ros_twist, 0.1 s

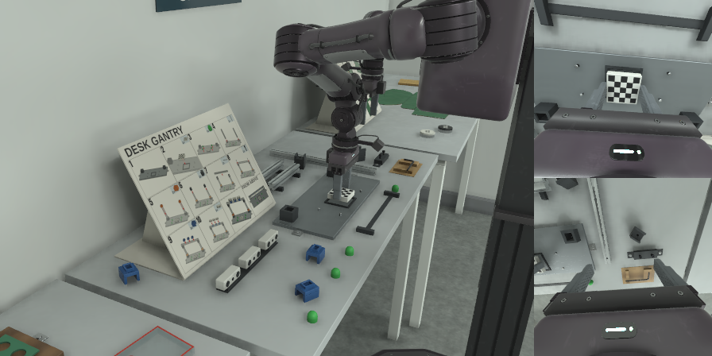R 368 -391 949, 0 1 -100, 0 -100 -1, 110. L 331 -73 822, 0 0 -100, 0 100 0, 57. Base. Camera -75 1174 1399, 42 -82 -39, -89 -46 2

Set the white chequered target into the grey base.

right_twist: {linear: {x: 0.000, y: 0.000, z: 0.000}, angular: {x: 0.00, y: 0.00, z: 0.00}}
right_gripper: {position: 0.110}
left_twist: {linear: {x: -0.001, y: -0.003, z: -0.034}, angular: {x: 0.01, y: -0.03, z: 0.04}}
left_gripper: {position: 0.047}
cmd_vel: {linear: {x: 0.000, y: 0.000}, angular: {z: 0.00}}
